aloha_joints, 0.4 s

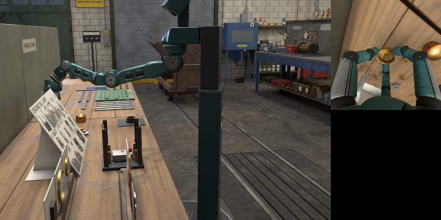R joints -5 68 43 15 -67 161, 754 93 112, 11 5 -99, -91 -40 -12, 34, tips 0 -25 152, 23 13 152, -21 12 152. Torso joints 547. Base. Camera -268 1701 517, 22 -95 -23, -97 -22 -1
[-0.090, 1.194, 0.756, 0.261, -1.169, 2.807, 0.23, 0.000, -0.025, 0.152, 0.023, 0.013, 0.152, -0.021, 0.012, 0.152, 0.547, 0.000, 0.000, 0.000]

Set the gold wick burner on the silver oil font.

[-0.090, 1.189, 0.753, 0.262, -1.161, 2.805, 0.13, 0.000, -0.013, 0.148, 0.009, 0.005, 0.146, -0.006, 0.003, 0.145, 0.580, 0.000, 0.000, 0.000]
